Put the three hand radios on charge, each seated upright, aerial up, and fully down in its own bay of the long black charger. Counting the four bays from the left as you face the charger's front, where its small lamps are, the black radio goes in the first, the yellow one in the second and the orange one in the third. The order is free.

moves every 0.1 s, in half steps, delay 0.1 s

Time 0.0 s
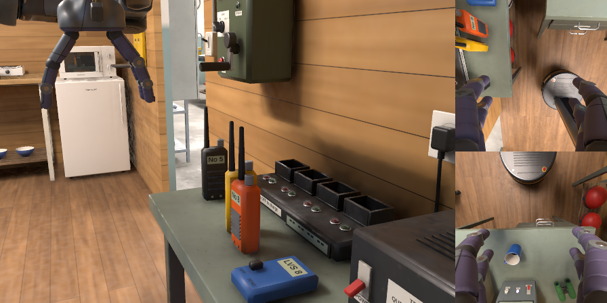C515 R354520363500600500593500537151t522413676i522587676m478587676r478413676e248468378 L442523443500600500407500463151t522588676i522412676m478412676r478588676e434480546

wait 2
Le500510498
hold
Le500516498
Le500520492
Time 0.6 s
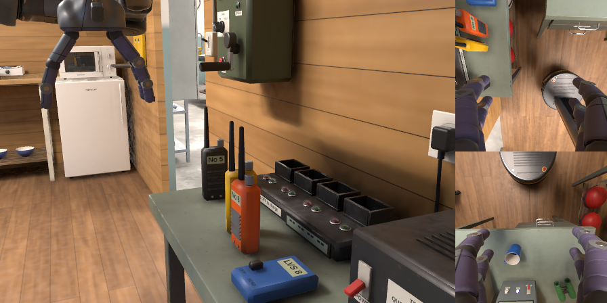C515 R354520363500600500593500537151t522413676i522587676m478587676r478413676e248468378 L443523443500600500407500463151t522588676i522412676m478412676r478588676e434483546

hold
Le499518496
Le498528492
hold
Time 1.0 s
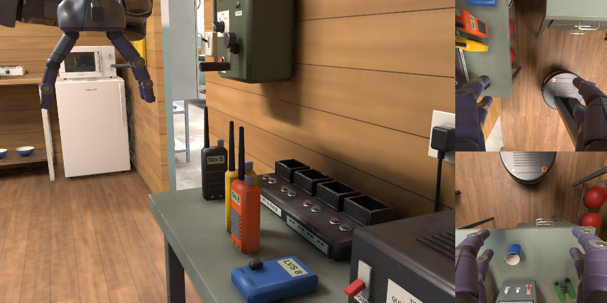C515 R354520362500600500593500537151t522413676i522587676m478587676r478413676e248468378 L443523443500600500407500463151t522588676i522412676m478412676r478588676e434487544

Le499520494
Le498528490
Le498528488
Le496528493
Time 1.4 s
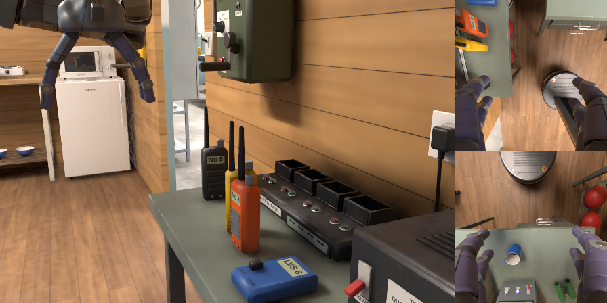C515 R354520363500600500593500537151t522413676i522587676m478587676r478413676e248468378 L442523443500600500407500463151t522588676i522412676m478412676r478588676e434491543

Le496530489
Le496532489
Le496528489
Le498520488
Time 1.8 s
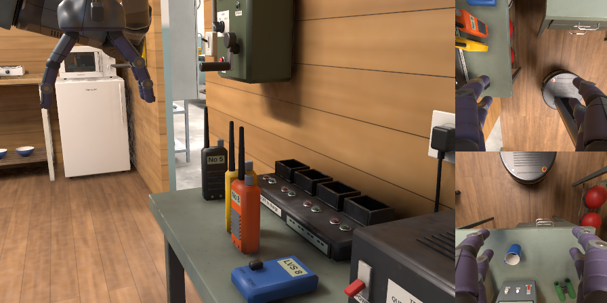C515 R354520363500600500593500537151t522413676i522587676m478587676r478413676e248468378 L443523443500600500407500463151t522588676i522412676m478412676r478588676e433499540

hold
hold
hold
hold
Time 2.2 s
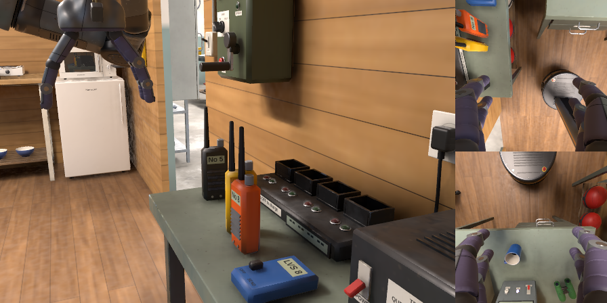C515 R354520362500600500593500537151t522413676i522587676m478587676r478413676e248468378 L442523443500600500407500463151t522588676i522412676m478412676r478588676e433500539

L508500500t500494500i500506500m500506500r500494500
L523500501498502500500t500488500i500512500m500512500r500488500e500490508
L543500501492504500500t500489500i500512500m500512500r500488500e496488521
L560500502485506497500t500491500i500511500m500511500r500489500e492490528
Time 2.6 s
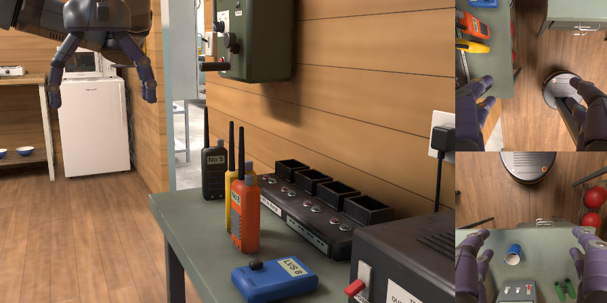C515 R354520362500600500593500537151t522413676i522587676m478587676r478413676e248468378 L448523443500600497406499465134t522577676i522423676m478423676r478577676e432499541

L573500505479510496500t500494500i500511500m500511500r500489500e485500534
L583500505474512495500t500495500i500511500m500511500r500489500e480520529
L585502505472512494500t500495500i500511500m500511500r500489500e476536521
L585502505472514494500t500493500i500511500m500511500r500489500
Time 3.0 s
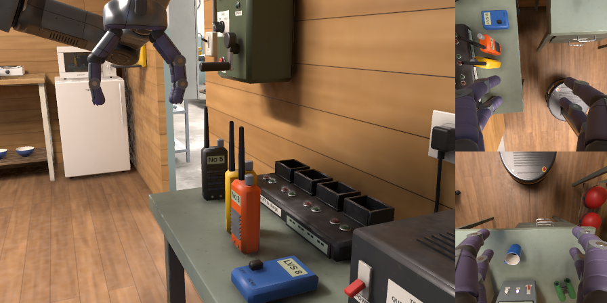C515 R354520363500600500593500537151t522413676i522587676m478587676r478413676e248468378 L463523443501598482404496472117t522571676i522434676m478434676r478566676e430500546

L587502504472514492500t500492500i500511500m500511500r500489500
L587502504472512492500t500491500i500511500m500511500r500489500
L585502505472512492500t500491500i500510500m500510500r500490500
L582502503471512490500t500491500i500505500m500505500r500495500
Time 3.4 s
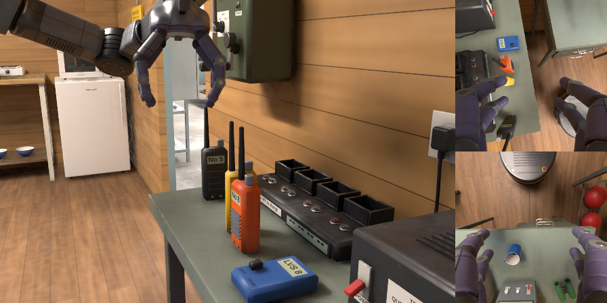C515 R354520363500600500593500537151t522413676i522587676m478587676r478413676e248468378 L482524443503592461401496483094t522561676i522447676m478447676r478553676e426507548

L576502502476508491500t500491500i500504500m500504500r500496500
L570502502480506492500t500491500
L555502501487504495500t500496500i500512499m500512499r500488499
L539500500493502497500t500498500i500501500m500501500r500499500
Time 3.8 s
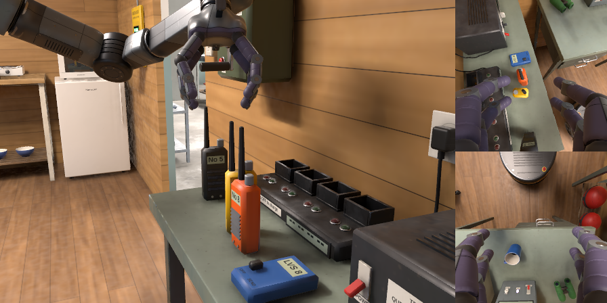C515 R355520363500600500593500537151t522413676i522587676m478587676r478413676e248468378 L500524444504583445400499491076t522549676i522453676m478453676r478547676e425510546

L520498500t500493499i500509499m500509499r500491499
L508500498t500498499i500495500m500495500r500505500
hold
Lt500503500
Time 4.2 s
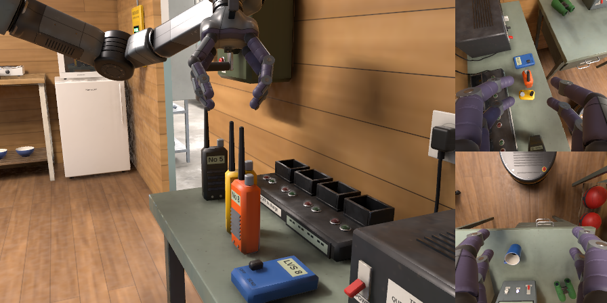C515 R354520363500600500593500537151t522413676i522587676m478587676r478413676e248468378 L503524443504583444400499491071t522546675i522455676m478455676r478545676e426509545

L500500500
hold
hold
L498500500
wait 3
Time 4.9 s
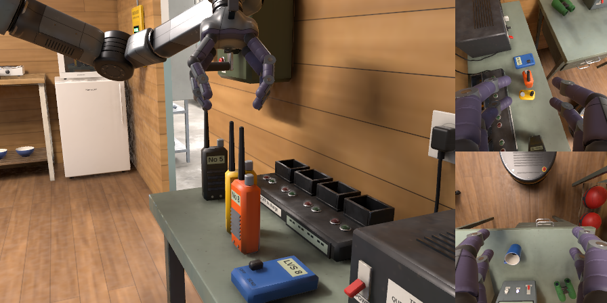C515 R354520363500600500593500537151t522413676i522587676m478587676r478413676e248468378 L503524444505583444400500491075t522548676i522453676m478453676r478547676e426509545

Le498516488
Le495528477
Le494532473
Le496530470
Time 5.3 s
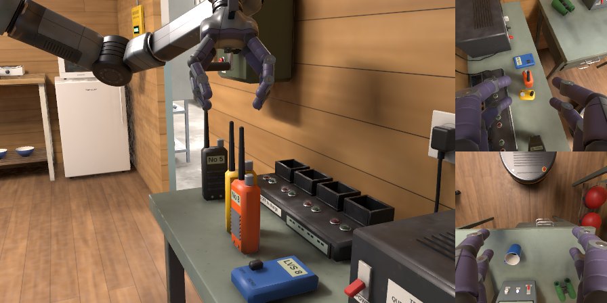C515 R355520363500600500593500537151t522413676i522587676m478587676r478413676e248468378 L503524444505583444400500491075t522548676i522453676m478453676r478547676e426513543

Le495530468
Le495528468
Le495526466
Le493526465
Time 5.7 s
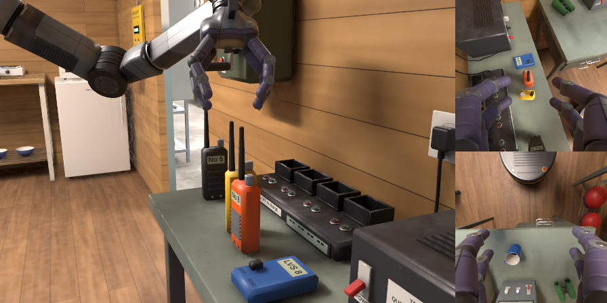C515 R354520363500600500593500537151t522413676i522587676m478587676r478413676e248468378 L503524444505583444400500491075t522548676i522453676m478453676r478547676e424519536

Le493522469
hold
hold
hold
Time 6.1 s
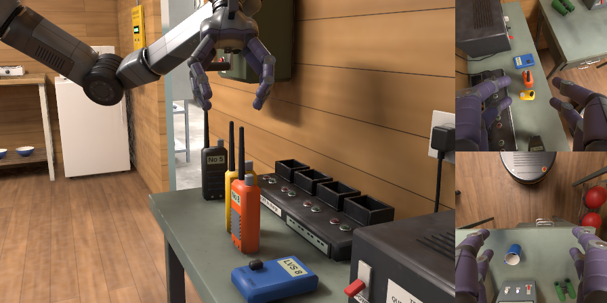C515 R354520362500600500593500537151t522413676i522587676m478587676r478413676e248468378 L503524443505583444400500491075t522548676i522453676m478453676r478547676e423524530

L500508502
L502522502498500498500
L507542503489500498500
L509558506481500498500e460548496
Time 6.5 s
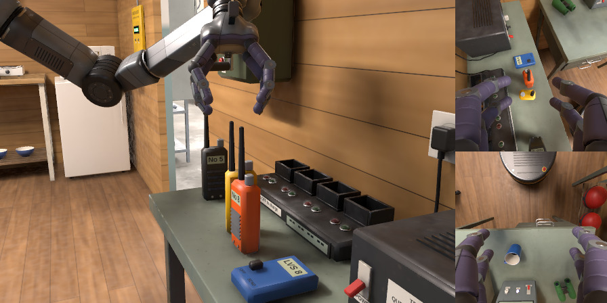C515 R354520362500600500593500537151t522413676i522587676m478587676r478413676e248468378 L504529444505581441400500491075t522548676i522453676m478453676r478547676e421527531

L509576506477498499500e449558492
L509584506477498499500e447554493
L507586503483500497500e456542493
L505580497491500498500e466530495
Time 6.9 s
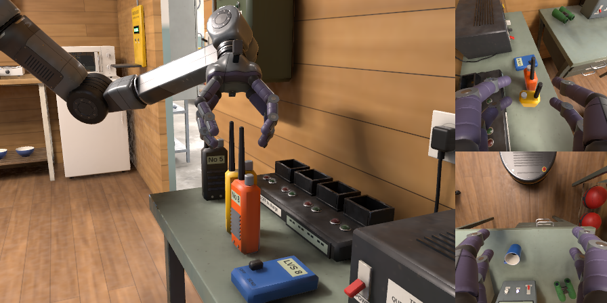C515 R355520363500600500593500537151t522413676i522587676m478587676r478413676e248468378 L506547444506571429400500491075t522548676i522453676m478453676r478547676e410538529

L503572495e476520495
L501560494
L501544494
L499530496t500496500i500504500m500504500r500496500
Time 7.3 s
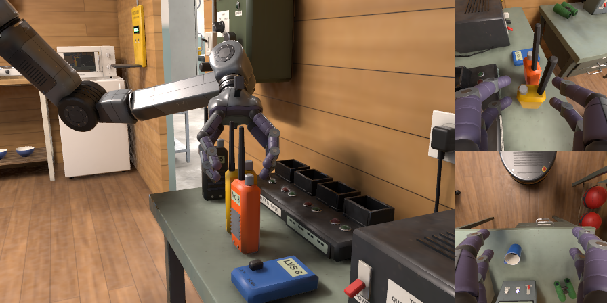C515 R355520362500600500593500537151t522413676i522587676m478587676r478413676e248468378 L507560443506570429400500491075t522548676i522453676m478453676r478547676e407541528

L500516498t500488500i500512500m500512500r500488500
L500506500
Lt500499500i500501500m500501500r500499500
Lt500493499i500511498m500511498r500489498
